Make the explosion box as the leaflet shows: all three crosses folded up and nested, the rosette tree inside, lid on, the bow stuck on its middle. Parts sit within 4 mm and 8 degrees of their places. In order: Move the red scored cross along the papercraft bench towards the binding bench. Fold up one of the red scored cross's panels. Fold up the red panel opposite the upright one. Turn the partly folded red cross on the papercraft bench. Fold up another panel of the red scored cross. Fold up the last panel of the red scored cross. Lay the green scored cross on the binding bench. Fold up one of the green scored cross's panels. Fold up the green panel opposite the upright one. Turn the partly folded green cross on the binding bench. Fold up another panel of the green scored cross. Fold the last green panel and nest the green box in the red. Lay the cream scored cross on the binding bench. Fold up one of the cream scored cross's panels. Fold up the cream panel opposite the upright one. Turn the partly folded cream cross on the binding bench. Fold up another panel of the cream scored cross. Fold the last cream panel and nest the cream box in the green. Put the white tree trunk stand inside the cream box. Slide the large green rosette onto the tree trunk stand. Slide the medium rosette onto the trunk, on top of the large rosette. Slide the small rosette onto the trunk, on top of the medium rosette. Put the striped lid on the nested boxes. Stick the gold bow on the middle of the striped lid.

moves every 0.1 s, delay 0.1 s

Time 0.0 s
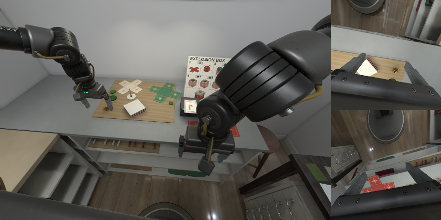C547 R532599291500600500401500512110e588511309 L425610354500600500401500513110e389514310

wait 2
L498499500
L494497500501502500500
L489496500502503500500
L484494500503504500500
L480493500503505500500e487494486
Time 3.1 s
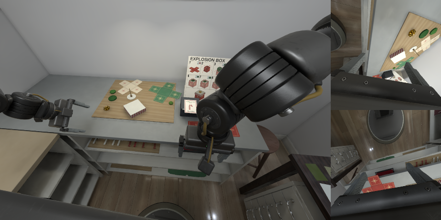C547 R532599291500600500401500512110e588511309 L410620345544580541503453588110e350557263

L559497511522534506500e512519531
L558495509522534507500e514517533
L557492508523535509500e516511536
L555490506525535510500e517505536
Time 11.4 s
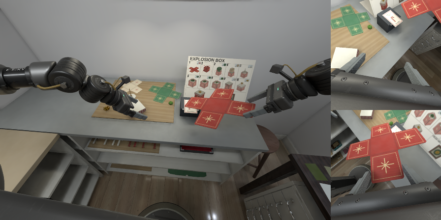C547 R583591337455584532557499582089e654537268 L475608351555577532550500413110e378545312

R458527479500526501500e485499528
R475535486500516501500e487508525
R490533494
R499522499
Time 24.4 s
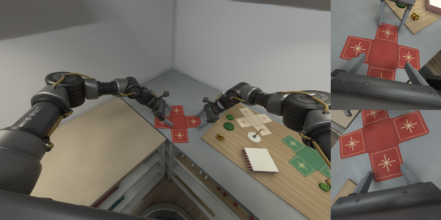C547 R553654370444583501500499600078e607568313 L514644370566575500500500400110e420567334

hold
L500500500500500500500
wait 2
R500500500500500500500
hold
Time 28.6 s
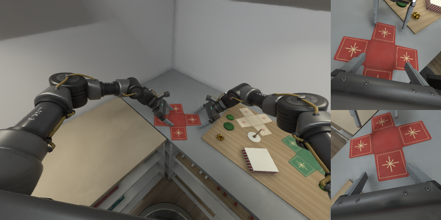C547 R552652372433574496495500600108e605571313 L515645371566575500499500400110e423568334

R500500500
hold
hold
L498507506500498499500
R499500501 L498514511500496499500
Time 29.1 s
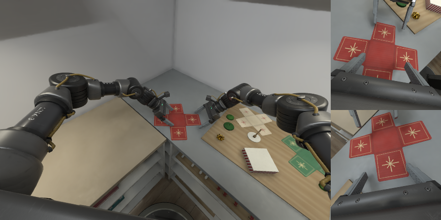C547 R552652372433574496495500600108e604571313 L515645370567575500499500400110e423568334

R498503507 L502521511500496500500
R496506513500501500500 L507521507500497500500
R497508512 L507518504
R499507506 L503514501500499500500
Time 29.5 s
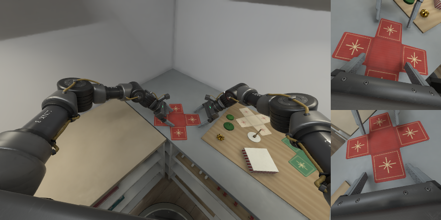C547 R551654375433574497495500600108e600572314 L516652374567574503504500400110e426572334

R500504501 L500507500
hold
hold
hold
hold
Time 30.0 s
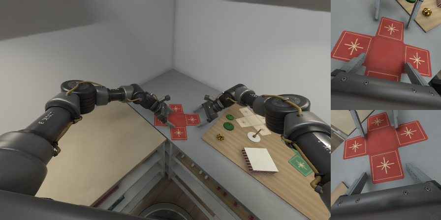C547 R551655376433574497496500600108e598573315 L516654375567574503504500400110e427575334

R500503500499500499470
hold
hold
hold
hold
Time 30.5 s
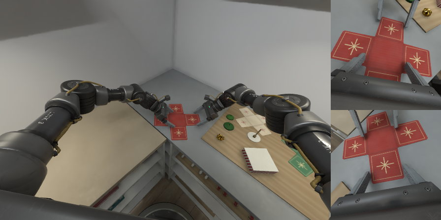C547 R551654376433574497496500600090e598573315 L516654375567574503504500400110e427575334

hold
R499500499
R499495499
R497488499
R495479499
R490474499
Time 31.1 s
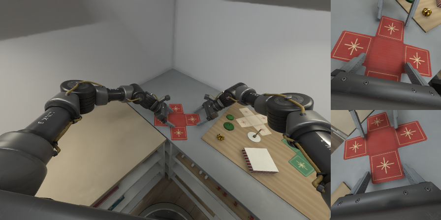C547 R551653376434575497496500600090e599571315 L516654375567574503504500400110e427575334

R484471499
R475471499
R467474499
R476486499
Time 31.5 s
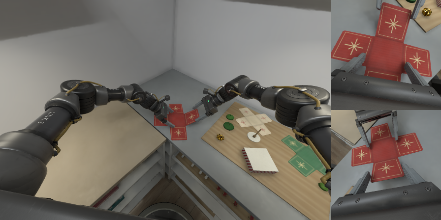C547 R547642376434575497496500600090e601564315 L516654375567574503504500400110e427575334

R500504500
R518514500500499501519
R516513500
hold
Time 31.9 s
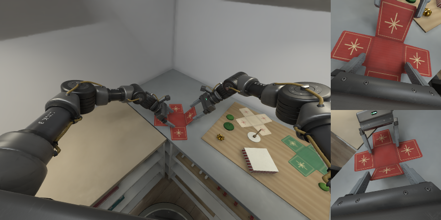C547 R545640376434575497496500600090e602563316 L516654375567574503504500400110e427575334

hold
hold
hold
R506506501
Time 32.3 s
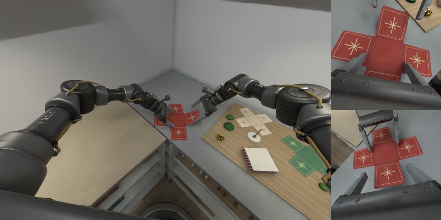C547 R546642375433574497495500600108e602564315 L516654375567574503504500400110e427575334

R515516501
R522525501
R525529501
R523525501
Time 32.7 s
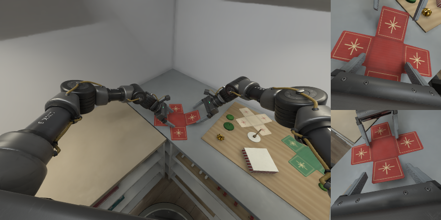C547 R550646375433574497495500600108e601567315 L516654375567574503504500400110e427575334

R518518501
R510510501
hold
R501502500
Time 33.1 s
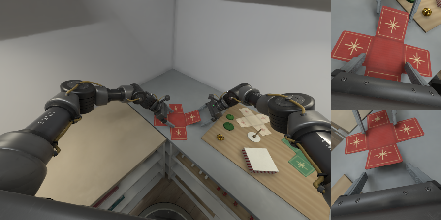C547 R557654376433574497495500600108e600572315 L516654375567574503504500400110e427575334

hold
R501500501500501500461
hold
hold
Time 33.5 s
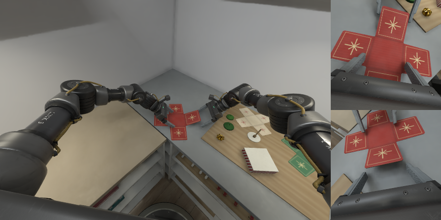C547 R558654376433574497496500600105e600573315 L516654375567574503504500400110e427575334

hold
hold
hold
R496492500
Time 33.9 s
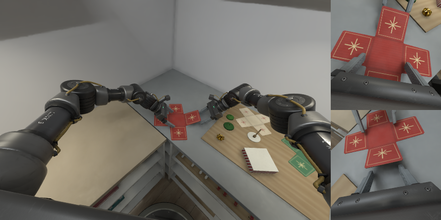C547 R558654376433574497496500600069e600573315 L516654375567574503504500400110e427575334

R489478500
R480468500
R473468500
R466476500
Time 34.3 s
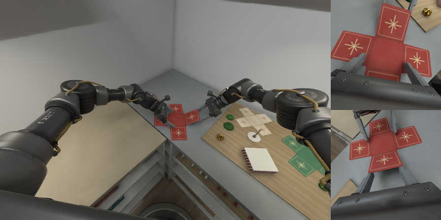C547 R553646376433574498496500600069e603567315 L516654375567574503504500400110e427575334

R461486500
R460498499
R462508500
R468516500
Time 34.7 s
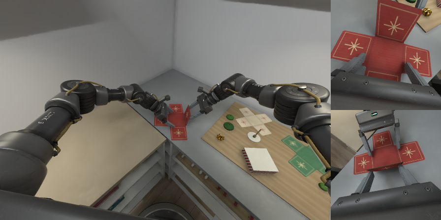C547 R538641375433575497496500600069e600564316 L516654375567574503504500400110e427575334

R473520500
R479521500
R485519500500500500500
R489518500
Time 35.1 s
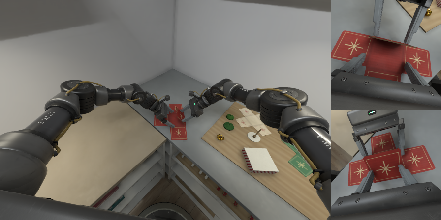C547 R528648374433574497496500600069e592569317 L516654375567574503504500400110e427575334

R494516501
R497514500
R499508500
hold
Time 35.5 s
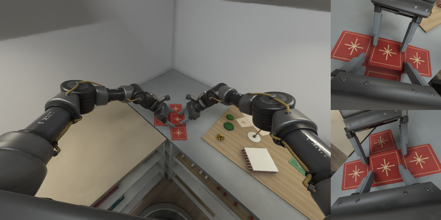C547 R526653375433574497496500600069e588573318 L516654375567574503504500400110e427575334

hold
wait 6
R503498500
R508489500
R518482501
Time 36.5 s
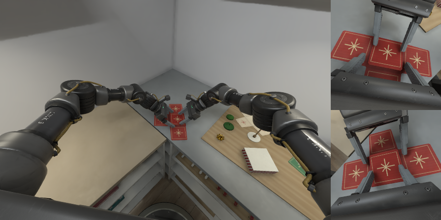C547 R526653374433574497496500600069e588573317 L516654375567574503504500400110e427575334

R527482502e518489498
R531490501
R529498501
R520503501500499500540
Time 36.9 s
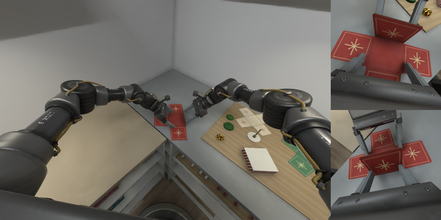C547 R536647375433574497496500600069e595569317 L516654375567574503504500400110e427575334

R510503501
R502501501
hold
hold
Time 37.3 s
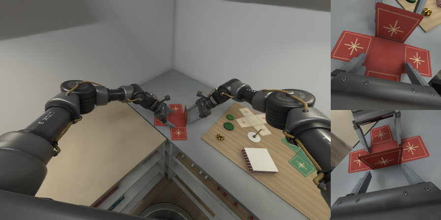C547 R540648375433574497495500600092e597569316 L516654375567574503504500400110e427575334

hold
hold
hold
R492504500 L498501500
R478510500 L495496500
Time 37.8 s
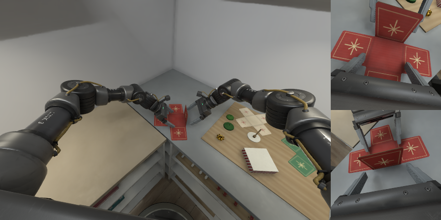C547 R540648375433574497495500600109e597569316 L516654375567574503504500400110e427575334

R469515499 L488491500
R471515499 L478489499
R481513499 L470490499
R492510500500501500500 L467492499
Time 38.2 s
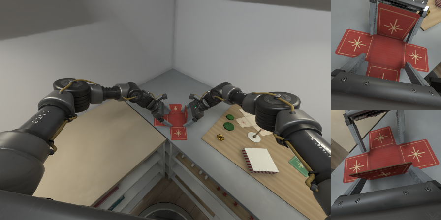C547 R530653374433574497495500600109e591573317 L510651374567574503505500400110e423572333

R499508500 L465496499
L461502499
L465505499
L480504500
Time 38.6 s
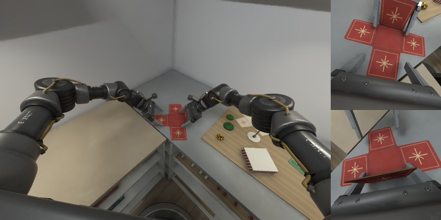C547 R528654375433574497496500600109e588575317 L496650374567574503505500400110e412570331

hold
hold
hold
hold
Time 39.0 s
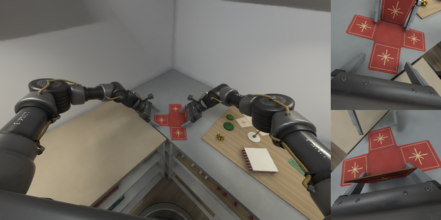C547 R528654375433574497496500600109e588575317 L493651374567574503504500400110e408570329

L500501502
hold
hold
hold
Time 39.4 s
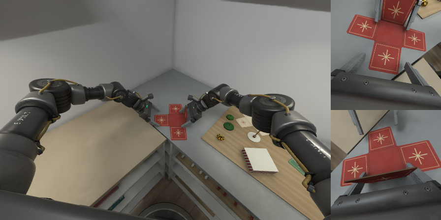C547 R528654375433574497496500600109e588575317 L493651374567574503504500400110e408570330

L500505501
L499510501
L499512501
L499510500
L500506501
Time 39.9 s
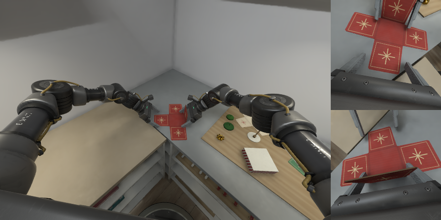C547 R528654375433574497496500600109e588575317 L493653374567574503504500400110e409572329

hold
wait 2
L500503500500500501468
hold
hold
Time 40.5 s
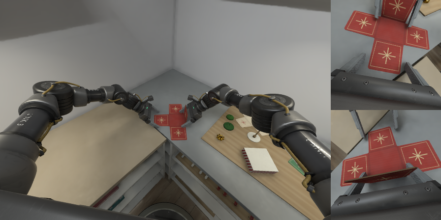C547 R528654375433574497496500600109e588575317 L493654374567574503504500400110e409573330

L500503501
hold
hold
L500500502
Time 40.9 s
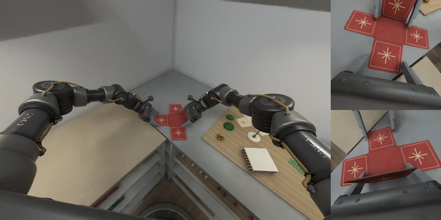C547 R528654375433574497496500600109e588575317 L493654374567574503504500400090e409572330

L500495502
L502487502
L504479502
L510474502
L516471502
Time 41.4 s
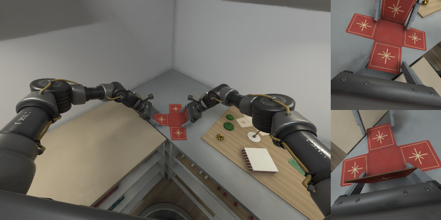C547 R528654375433574498496500600109e589575317 L493650374566575503504500400090e409570330

L524471502
L532474502
hold
L500503501
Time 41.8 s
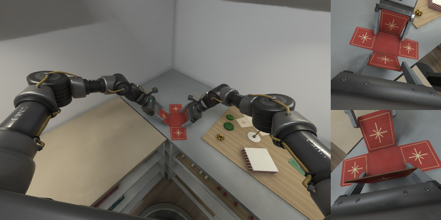C547 R529654375433574498496500600109e589575317 L501639374566575503504500400090e412564332

L482514500500500499518
L483513500
hold
L500501501
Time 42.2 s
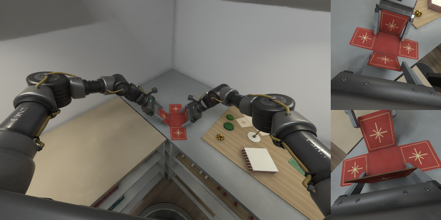C547 R529654375433574498496500600109e589575317 L499641374567574503504500400093e410565331

hold
hold
L494506501
L486516501
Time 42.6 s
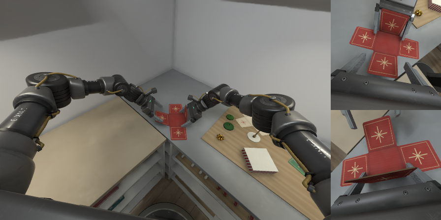C547 R528654375433574498496500600109e589575317 L499641374567574503504500400108e410565331

L478525500
L475529500
L477525500
L482519500
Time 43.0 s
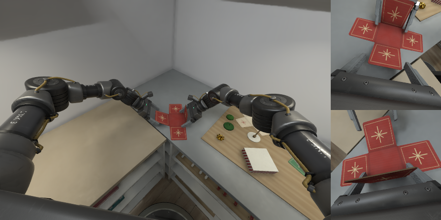C547 R529654375433574498496500600109e589575317 L492648374567574503504500400108e407569329

L490510501
hold
hold
hold
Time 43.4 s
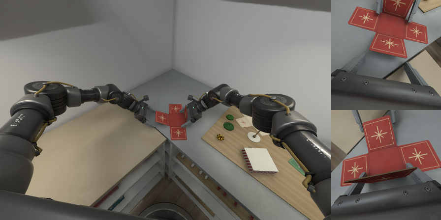C547 R529654375433574498496500600109e589575317 L487654374567574503504500400108e405572328

L500500500500500500462
hold
hold
hold
hold
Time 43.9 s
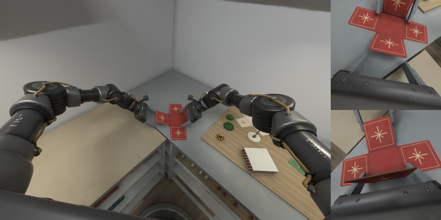C547 R529654375433574498496500600109e589575317 L487653374567574503504500400092e404572328

hold
hold
hold
L504493501
L512478501
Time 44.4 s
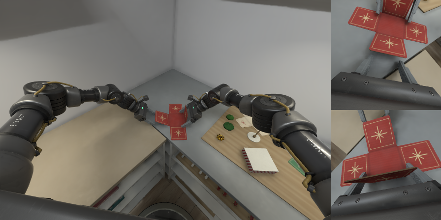C547 R529654375433574498496500600109e589575317 L487653374567574503504500400070e404572328

L521468502
L528468502
L534477501
L539486502
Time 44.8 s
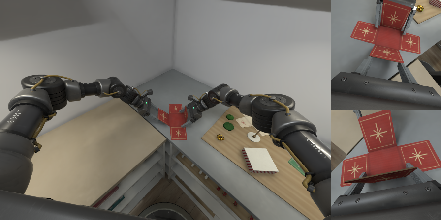C547 R529654375433574498496500600109e589575317 L495642374567574503504501400070e406567329

L540498502
L538509502
L534517501
L527521501
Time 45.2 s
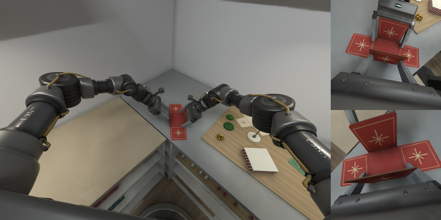C547 R528654375433574498496500600109e589575317 L509642375567574503504500400070e417567333

L521520501
L515519501
L511517501
L506517501
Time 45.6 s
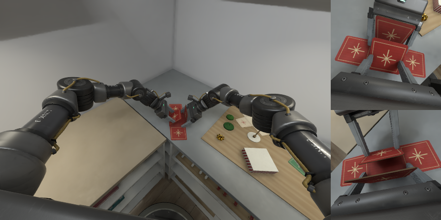C547 R528654375433574498496500600109e589575317 L517649375567574503504500400070e426572334

L503514501
L501508501
hold
hold
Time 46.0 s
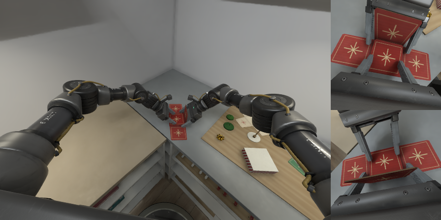C547 R529654375433574498496500600109e589575317 L518653375567574503504500400070e429575334

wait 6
L497498501
L492488500
L483482500
L473482500
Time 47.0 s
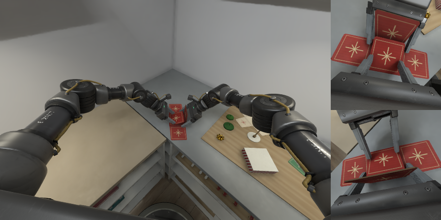C547 R528654375433574498496500600109e588575317 L516650375567574503504500400070e427574334

L469491500
L471498501e478492497
R502502499 L479495501499500500471
R504497500 L488481501
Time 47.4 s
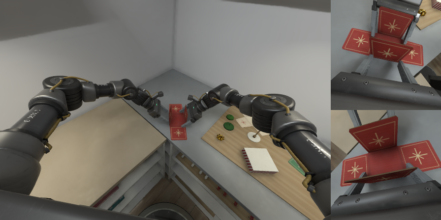C547 R529654375433574498496500600109e589575317 L506647374567574503504500400070e418570333

R511492500 L495466500
R521490500 L499456499
R529490499 L500462499
R533492500 L500478499
